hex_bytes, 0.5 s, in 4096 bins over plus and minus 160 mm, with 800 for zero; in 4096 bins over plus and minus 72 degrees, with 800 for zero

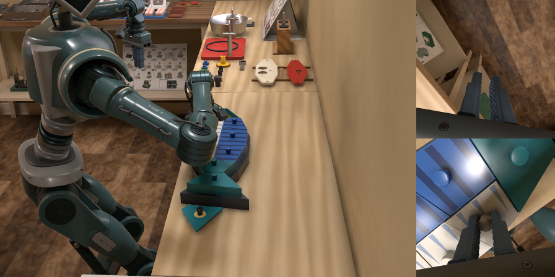R -44 771 1458, 0 100 0, -57 0 -82, 16. L -276 665 1929, 0 100 1, -69 -1 72, 12. Base. Camera 847, -2 45 89, 100 4 0

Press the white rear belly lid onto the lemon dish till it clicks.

800800800800800800C0A800800800800800800E34800800800
